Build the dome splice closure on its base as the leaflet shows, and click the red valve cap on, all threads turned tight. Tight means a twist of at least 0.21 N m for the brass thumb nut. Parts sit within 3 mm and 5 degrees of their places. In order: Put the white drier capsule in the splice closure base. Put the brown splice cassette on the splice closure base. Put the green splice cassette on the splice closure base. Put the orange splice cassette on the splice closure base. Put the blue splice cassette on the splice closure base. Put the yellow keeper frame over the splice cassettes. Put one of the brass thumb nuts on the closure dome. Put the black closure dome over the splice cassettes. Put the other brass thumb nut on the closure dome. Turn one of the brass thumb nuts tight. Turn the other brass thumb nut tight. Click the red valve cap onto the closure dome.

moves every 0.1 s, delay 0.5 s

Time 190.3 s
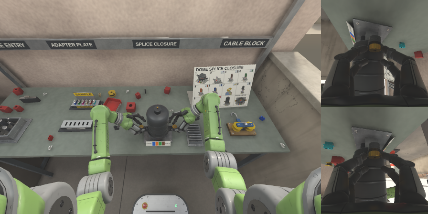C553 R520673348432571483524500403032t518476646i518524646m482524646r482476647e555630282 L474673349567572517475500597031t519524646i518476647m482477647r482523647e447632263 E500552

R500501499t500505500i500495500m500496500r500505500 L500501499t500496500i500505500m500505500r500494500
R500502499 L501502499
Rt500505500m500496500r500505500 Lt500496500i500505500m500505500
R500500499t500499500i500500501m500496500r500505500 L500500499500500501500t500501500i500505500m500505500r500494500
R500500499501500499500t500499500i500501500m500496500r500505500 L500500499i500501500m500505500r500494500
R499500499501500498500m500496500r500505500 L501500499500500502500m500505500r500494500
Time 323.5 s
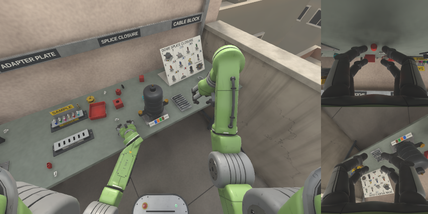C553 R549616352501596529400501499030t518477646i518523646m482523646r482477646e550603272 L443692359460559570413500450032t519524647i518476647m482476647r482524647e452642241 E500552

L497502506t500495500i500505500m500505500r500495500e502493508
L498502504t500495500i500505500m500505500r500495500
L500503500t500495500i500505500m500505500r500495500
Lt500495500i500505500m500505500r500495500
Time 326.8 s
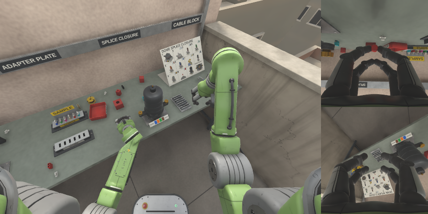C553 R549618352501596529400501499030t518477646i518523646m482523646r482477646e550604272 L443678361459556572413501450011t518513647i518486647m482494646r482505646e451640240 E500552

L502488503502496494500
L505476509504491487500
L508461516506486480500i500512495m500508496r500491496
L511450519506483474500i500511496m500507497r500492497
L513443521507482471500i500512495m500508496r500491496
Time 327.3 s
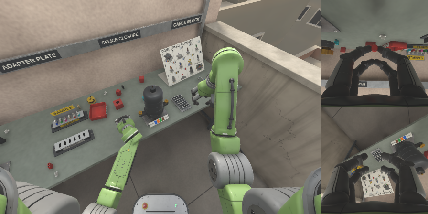C553 R549618352501596529400501499030t518477646i518523646m482523646r482477646e550604272 L443678361459556572413501450011t518513647i518486647m482494646r482505646e451640240 E500552

L515444520506482471500
L516450518505482472500t500491496i500514494m500510495r500489494
L517457517504482473500t500489496i500516494m500512495r500487494
L518466516503483473500t500488495i500517493m500514493r500486493
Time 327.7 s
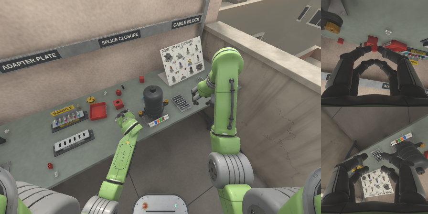C553 R549618352501596529400501499030t518477646i518523646m482523646r482477646e550604272 L445666365461560570424522439011t518513647i518486647m482494646r482505646e452638245 E500552

L518472515503483473500t500489496i500515494m500512494r500488494
L518476514502483474500t500488495i500517493m500514493r500486493
L519475513501484474500t500487494i500519491m500516492r500484491
L519473511501485475500t500486493i500521490m500518491r500482490
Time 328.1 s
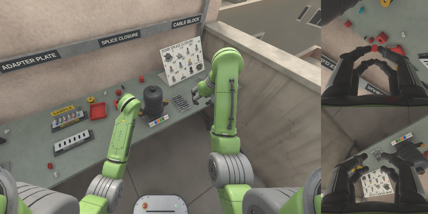C553 R549618352501596529400501499030t518477646i518523646m482523646r482477646e550604272 L452644374470569566459553426010t518513647i518487647m482494646r482505646e455631260 E500552

L519472510500485476500
L519472508499486477500t500486494r500483491
L519471507498487477500
L519471505498487478500
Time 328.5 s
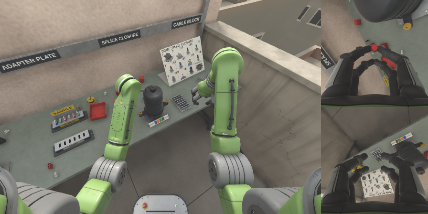C553 R549618352501596529400501499030t518477646i518523646m482523646r482477646e550604272 L460633380482576563501564423010t518513647i518487647m482494646r482505646e458623273 E500552

L519472504497487479500t500490496i500515494m500512494r500488494e502479516
L518478502496488479500t500489495i500517493m500514493r500486493e501484515
L517486501495488480500t500490496i500515494m500512494r500488494e500488511
Re500501501 L516499499495489481500t500488495i500517493m500514493r500486493e499492504
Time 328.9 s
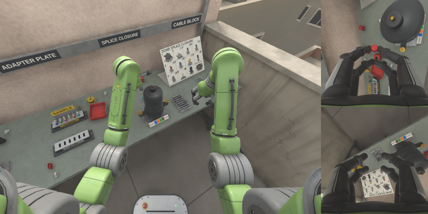C553 R549618352501596529400501499030t518477646i518523646m482523646r482477646e550604272 L469622385496580560539556427010t518512646i518487647m482494645r482505646e459614282 E500552

L516507497494489482500t500490496i500515494m500512494r500488494
L515512495493490483500t500488495i500517492m500514493r500486493
L514513494493490485500t500493498i500511496m500508497r500492497
L510512494494492488500i500510496m500507497r500493497
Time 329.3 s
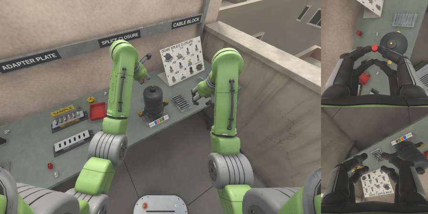C553 R549618352501596529400501499030t518477646i518523646m482523646r482477646e550605272 L477612386511582556566536435010t518513647i518487647m482494646r482505646e460605288 E500552

L507511495496495491500
L503511496498498495500t500492497
L501512498
L500512499500500500500
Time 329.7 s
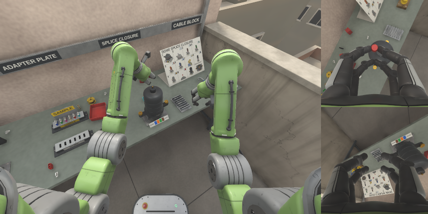C553 R549619351501596529400501499030t518477646i518523646m482523646r482477646e550606272 L485616385523583551582511444010t518513647i518487647m482494646r482505646e459604288 E500552

L500512499
L500511499
L500511499
L500507499
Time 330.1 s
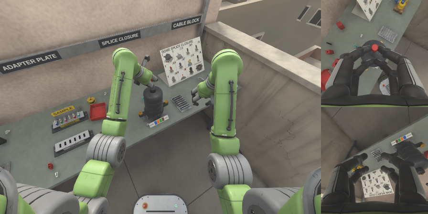C553 R549619351501596529400501499030t518477646i518523646m482523646r482477646e550606272 L487621384529583548586499450011t518513647i518487647m482494646r482505646e459606287 E500552

hold
hold
hold
hold
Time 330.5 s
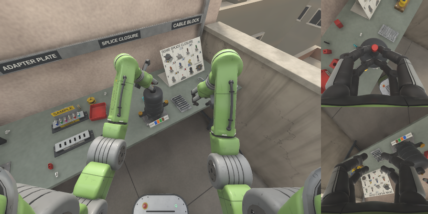C553 R549619352501596529400501499030t518477646i518523646m482523646r482477646e550606272 L487627384529583548586499450011t518513647i518487647m482494646r482505646e458609285 E500552

L499499498
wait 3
L500501499
L500503499500500498500
L499504498499500497500
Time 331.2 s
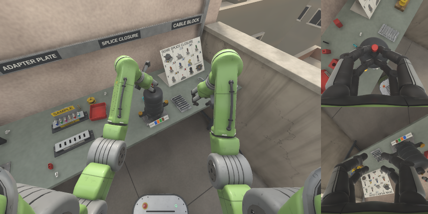C553 R549619352501596529400501499030t518477646i518523646m482523646r482477646e550606272 L487628384529583548586499450011t518513647i518487647m482494646r482505646e458610285 E500552

L498504498
L499504499500500498500
L500504499
L500504499
L500504499
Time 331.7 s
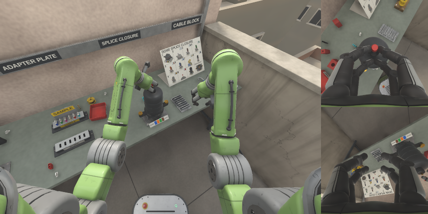C553 R549619352501596529400501499030t518477646i518523646m482523646r482477646e550606272 L487629384530582548586498450011t518513647i518487647m482494646r482505646e458610285 E500552

L500505499
L500505499
L500505499
L499504498
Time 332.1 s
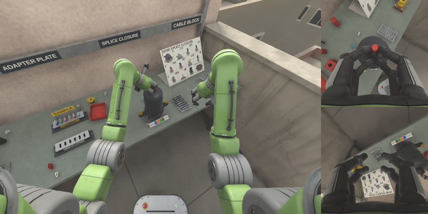C553 R549619352501596529400501499030t518477646i518523646m482523646r482477646e550606272 L487631384532582548586496450011t518513647i518487647m482494646r482505646e457611284 E500552

L499503498
hold
Lt500490495i500511496m500509495r500490495
Lt500489495i500513495m500511495r500488494
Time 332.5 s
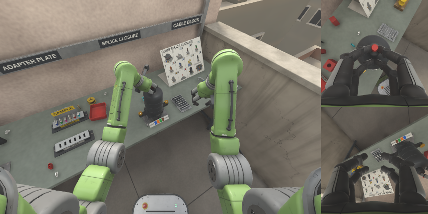C553 R549619352501596529400501499030t518477646i518523646m482523646r482477646e550606272 L487633384532582548586496450011t518513647i518486647m482494646r482505646e457612284 E500552

Lt500488494i500515494m500513493r500487493
L500499499500500500500t500487495i500516494m500514494r500486493
hold
hold
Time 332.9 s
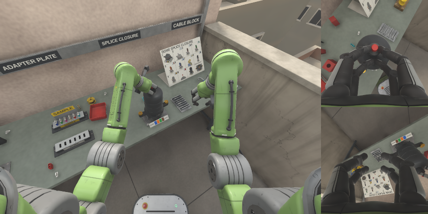C553 R549619352501596529400501499030t518477646i518523646m482523646r482477646e550606272 L487634384532582548586496450011t518513647i518487646m482494646r482505646e457613283 E500552

hold
L499500499t500493497i500511496m500509496r500492496
Lt500499499i500502499m500502499r500498499
Lt500501500i500499500m500499500r500501500
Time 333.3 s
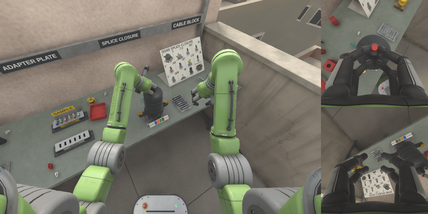C553 R549619352501596529400501499030t518477646i518523646m482523646r482477646e550606272 L487634384532581548586496450010t518512647i518486647m482494646r482505646e457613283 E500552

Lt500501500i500498500m500498500r500502500
Lt500501500i500498500m500497500r500502500
Lt500502500i500497500r500502500
Lt500507499i500492500m500490500r500510500
Li500490500r500511500
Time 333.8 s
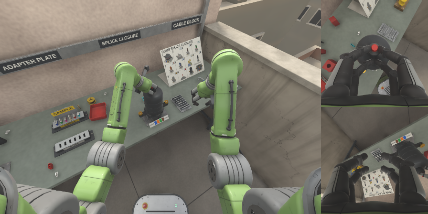C553 R549619352501596529400501499030t518477646i518523646m482523646r482477646e550606272 L487634384532581548586496450012t518514647i518486647m482493646r482506646e457613283 E500552

Lt500503500i500490501m500492501
Lt500499500
Li500501500
Li500505500m500499500
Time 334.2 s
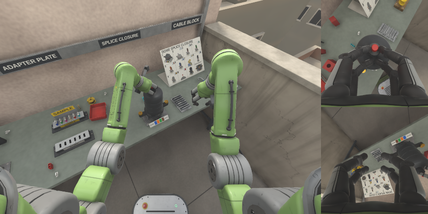C553 R549619352501596529400501499030t518477646i518523646m482523646r482477646e550606272 L487634384532582548586496450015t518516647i518485646m482490646r482508646e457613283 E500552

hold
L500500498i500504500
Lr500501501
hold
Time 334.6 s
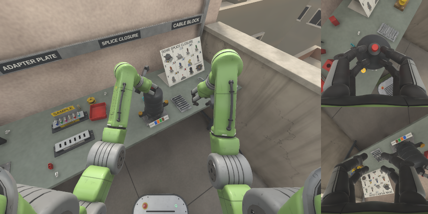C553 R549619352501596529400501499030t518477646i518523646m482523646r482477646e550606272 L487634384532582548586496450029t518520647i518475647m482482647r482518646e457613283 E500552

L500498499498500501500
L500495500496500503500
L501492500493500505500
L501489500489500508500
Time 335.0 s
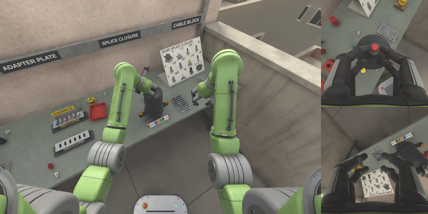C553 R549619352501596529400501499030t518477646i518523646m482523646r482477646e550606272 L487634384532582548586496450023t518519647i518480647m482481647r482519646e457613283 E500552

L501487500486500510500
L501485501485500510500
L501486501485500510500
L501487501485501510500
